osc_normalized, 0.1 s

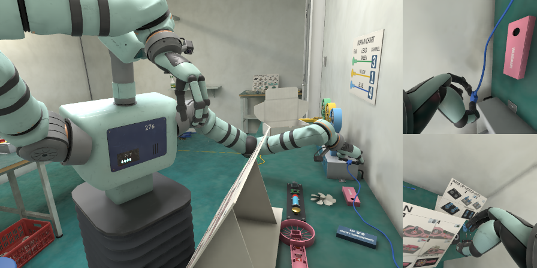R 431 -53 399, 0 0 -100, 99 -15 0, 35, tips 12 15 104, 18 63 106, 4 63 105. L 478 650 101, -20 66 -72, -95 -30 -1, 5, tips 13 -26 90, 19 -49 92, 6 -38 53. Base. Camera 759 -317 485, -73 63 -27, 67 74 -7

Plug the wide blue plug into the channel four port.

[0.000, 0.000, 0.000, 0.000, 0.000, 0.000, 0.13, 0.000, 0.000, 0.000, 0.000, 0.000, 0.000, 0.000, 0.000, 0.000, -0.082, -0.030, 0.028, -0.008, -0.005, -0.158, 1.00, 0.001, -0.008, -0.007, 0.002, 0.012, -0.011, 0.000, 0.000, 0.000, 0.000, 0.000, 0.000]
